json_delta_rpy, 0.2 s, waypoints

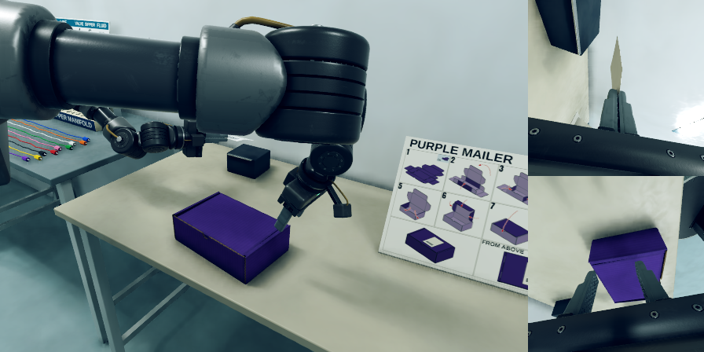R 579 -210 152, -5 42 -90, -96 -28 -8, 54. L 650 225 179, 98 -10 -15, 16 7 98, 0. Base. Camera 176 -698 567, 50 74 -45, 83 -56 2

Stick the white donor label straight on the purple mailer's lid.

{"right": {"position": {"x": 13.8, "y": 45.5, "z": -14.2}, "rotation": {"roll": -1.0, "pitch": 2.8, "yaw": 0.0}, "grip": 0.13}, "left": {"position": {"x": -29.3, "y": -56.0, "z": -1.2}, "rotation": {"roll": 0.0, "pitch": 0.0, "yaw": -1.5}}, "base": {"forward": 0.1, "left": 0.0, "turn_left": 0.0}}
